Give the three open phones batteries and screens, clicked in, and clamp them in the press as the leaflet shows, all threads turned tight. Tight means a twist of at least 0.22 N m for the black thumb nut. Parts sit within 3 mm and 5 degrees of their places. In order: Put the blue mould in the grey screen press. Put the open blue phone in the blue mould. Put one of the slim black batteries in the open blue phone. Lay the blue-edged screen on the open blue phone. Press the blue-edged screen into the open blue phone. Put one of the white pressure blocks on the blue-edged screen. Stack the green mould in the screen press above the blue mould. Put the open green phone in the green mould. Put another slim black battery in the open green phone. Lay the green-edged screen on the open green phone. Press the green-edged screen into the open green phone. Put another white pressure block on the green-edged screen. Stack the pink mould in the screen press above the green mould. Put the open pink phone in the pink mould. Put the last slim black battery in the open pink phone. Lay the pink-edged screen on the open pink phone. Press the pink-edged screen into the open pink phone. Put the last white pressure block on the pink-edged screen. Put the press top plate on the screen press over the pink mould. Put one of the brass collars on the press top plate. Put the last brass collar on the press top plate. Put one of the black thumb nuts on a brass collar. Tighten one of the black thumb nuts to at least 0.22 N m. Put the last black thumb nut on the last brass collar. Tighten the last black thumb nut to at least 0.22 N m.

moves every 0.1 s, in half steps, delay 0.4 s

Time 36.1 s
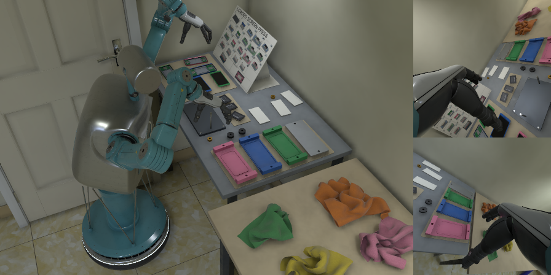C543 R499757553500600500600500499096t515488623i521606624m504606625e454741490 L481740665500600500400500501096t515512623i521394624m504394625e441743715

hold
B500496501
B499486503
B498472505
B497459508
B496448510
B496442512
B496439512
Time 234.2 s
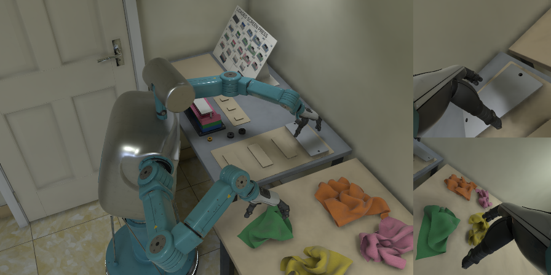C543 R541781462500600500600500504096t515488623i521606624m504606625e467763418 L602817600500600500407500462096t515509624i521397625m504397625e519776633

hold
L500500500
hold
hold
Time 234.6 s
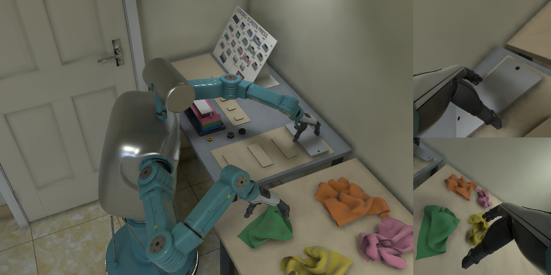C543 R541781462500600500600500504096t515488623i521606624m504606625e467764418 L602824600500600500408500461096t515509624i521397625m504397625e518779633

hold
Lt500495501i500507501m501505500
L500502500
Lt500495500i500501500m500505500
Lt500495501i500504501m500501500
Lt500481502i499514502m500506500
Lt501467502i499524502m500512500
Lt501462500i499527501m500514500
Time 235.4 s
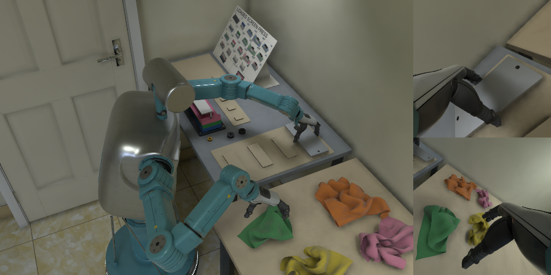C543 R541781462500600500600500504096t515488623i521606624m504606625e467764418 L602824600500600500408500461090t515506625i521401625m504400625e518780633

L500502500t502462499i499528501m500515500
hold
L500504500i499527501
hold
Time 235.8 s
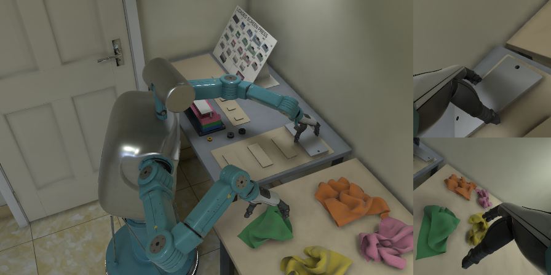C543 R541781462500600500600500504096t515488623i521606624m504606625e467763418 L602824600500600500408500461086t515503625i521402626m504402625e518780633

L500506500
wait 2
L500502500
L498498499
L498490499
L500480500
L500470500
L500468500e502478501
L500476500
hold
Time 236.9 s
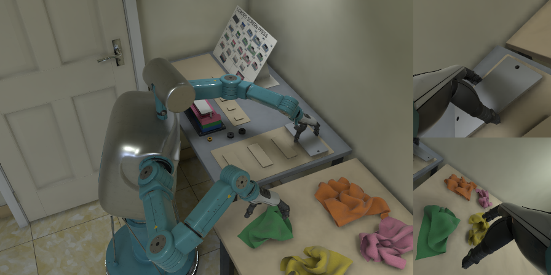C543 R541781462500600500600500504096t515488623i521606624m504606625e467764418 L602824600500600500408500461086t516503625i521402626m504402625e518780633

Lt500462499
hold
hold
hold
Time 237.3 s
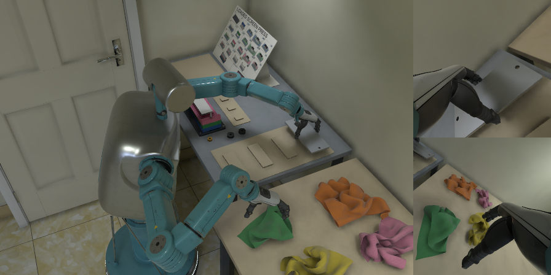C543 R541781462500600500600500504096t515488623i521606624m504606625e467764418 L602819600500600500408500461086t516503625i521402626m504402625e519776633

L480496490
L461496480
L447494476
L441494475
L440494472
L440494472e494498517
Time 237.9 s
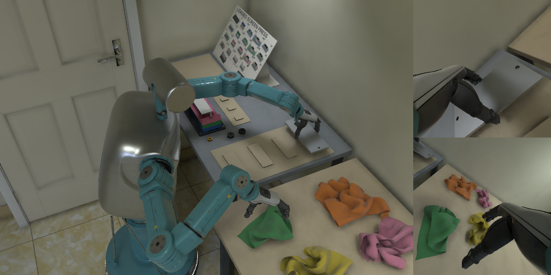C543 R541781462500600500600500504096t515488623i521606624m504606625e467764418 L600819599500600500408500461086t515503625i521402626m504402625e518776634

L440494472e496496513
L438494471e496498509
L438494471e497500505
L440494472e499500502
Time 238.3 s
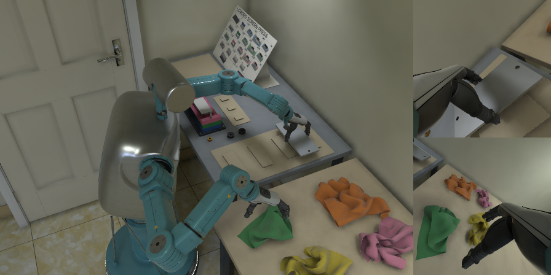C543 R541781462500600500600500504096t515488623i521606624m504606625e467764418 L587818593501600500408501461086t515503625i521402626m504402625e516778640

L440496472e501502498
L442496473499498502500e502502496
L449496477e503500495
L462496481
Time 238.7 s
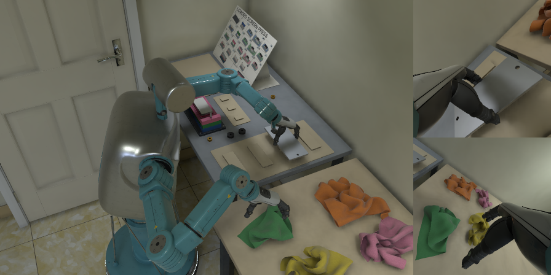C543 R541781462500600500600500504096t515488623i521606624m504606625e467763418 L576818588501600500408501462086t515503625i521402626m504402625e515778642

L480496490
hold
hold
hold
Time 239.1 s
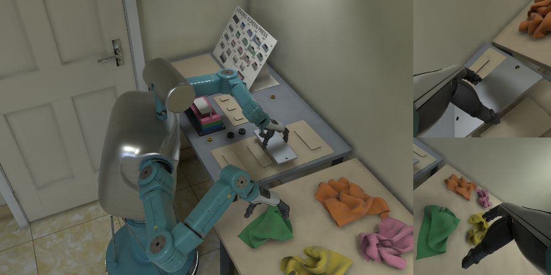C543 R541781462500600500600500504096t515488623i521606624m504606625e467764418 L564817583500600500408500461086t515503625i521402626m504402625e516778641

B499502500
B496509500
B492519500
B489530500
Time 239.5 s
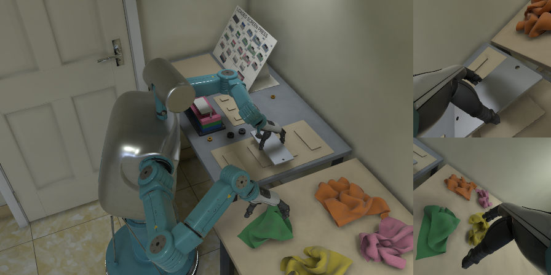C543 R541781462500600500600500504096t515488623i521606624m504606625e467764418 L561817581500600500408500461086t515503625i521402626m504402625e516778641

L498496504 B486539500
B483547500
B480553500
B478558500
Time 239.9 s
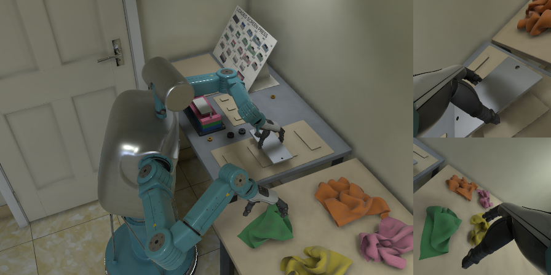C543 R540782466500600500600500504096t515488623i521606624m504606625e465764421 L560817585500600500408500461086t515503625i521402626m504402625e514778645

B477561500
B477563499
B478562499
B478560500
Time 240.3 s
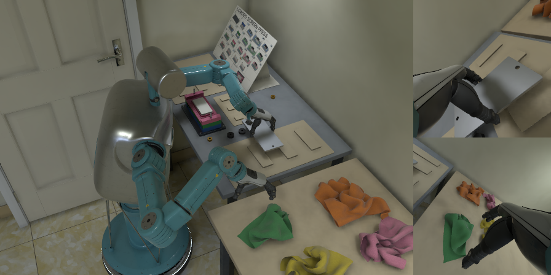C543 R531782485500600500600500504096t515488623i521606624m504606625e457764441 L552817604500600500408500461086t515503625i521402626m504402625e506778664

B479555500
B482550500
B485543500
B487535500
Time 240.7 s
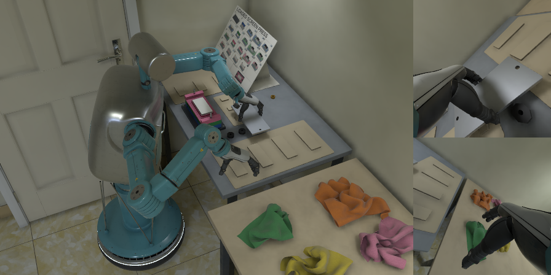C543 R520781512500600500600500504096t515488623i521606624m504606625e446764467 L540817631500600500408500461086t515503625i521402626m504402625e495778691

B490525500
B494515500
hold
hold
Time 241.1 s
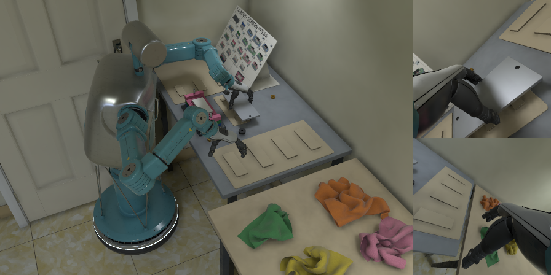C543 R511781534500600500600500504096t515488623i521606624m504606625e437764490 L531817653500600499408500461086t515503625i521402626m504402625e486778713

hold
hold
hold
hold
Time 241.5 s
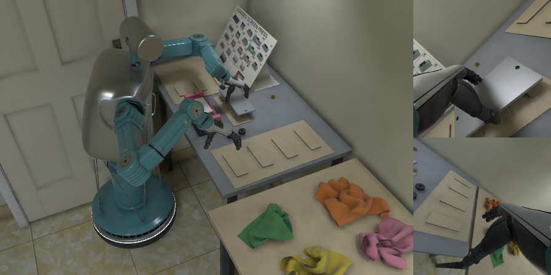C543 R508781542500600500600500504096t515488623i521606624m504606625e434764497 L528817661500600499408500461086t515503625i521402626m504402625e483778720

L496496498
L482484491e503482499
L466472483e504464496
L455462478e504446491
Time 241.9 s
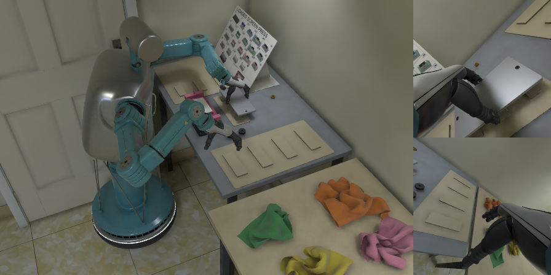C543 R508781541500600500600500504096t515488623i521606624m504606625e434764497 L528817660500600500408500461086t515503625i521402626m504402625e483778720

L447460476e504436488
L445458475e501430485
L445460475e498428481
L445458475e495426478
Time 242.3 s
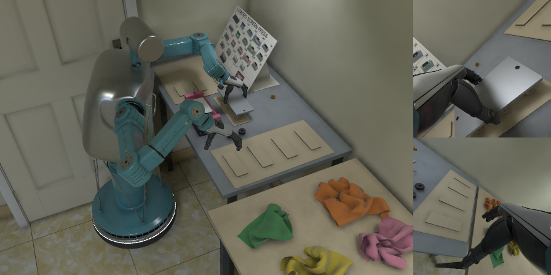C543 R508781541500600500600500504096t515488623i521606624m504606625e434764497 L525815659500600499408500461086t515503625i521402626m504402625e483775720

L445460475e492426476
L445462475e487424476
L446464473500500500500e484422470
L450474475e483434471
